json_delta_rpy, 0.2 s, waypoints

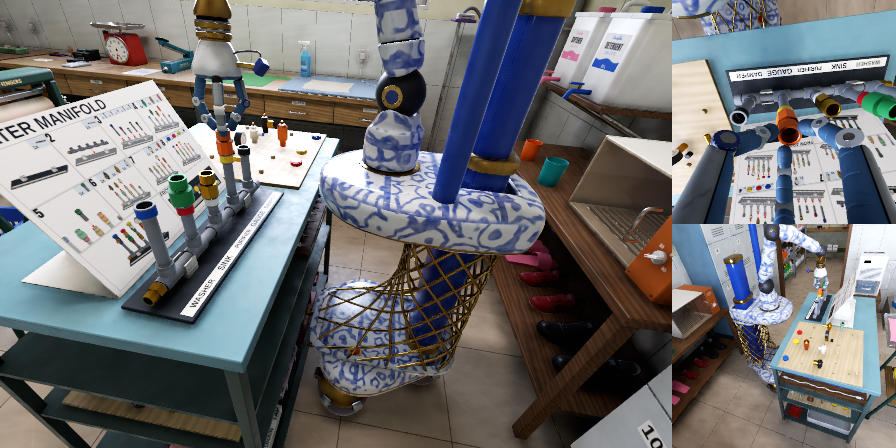R 408 171 1024, 1 7 -100, 61 79 6, 26, tips 0 -15 146, 23 14 147, -17 11 145. Base. Camera 99 754 1235, 9 -81 -58, -99 -16 6

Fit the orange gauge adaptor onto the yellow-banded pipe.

{"arm": {"position": {"x": 9.5, "y": -12.9, "z": 21.8}, "rotation": {"roll": 0.0, "pitch": 0.0, "yaw": 0.5}, "grip": 0.33, "thumb": {"thumb_x": 0.0, "thumb_y": -15.0, "thumb_z": 1.0}, "index": {"index_x": 9.0, "index_y": 5.0, "index_z": 0.0}, "middle": {"middle_x": -11.0, "middle_y": 6.0, "middle_z": 1.0}}, "base": {"forward": 0.1, "left": 0.1, "turn_left": 0.0}}
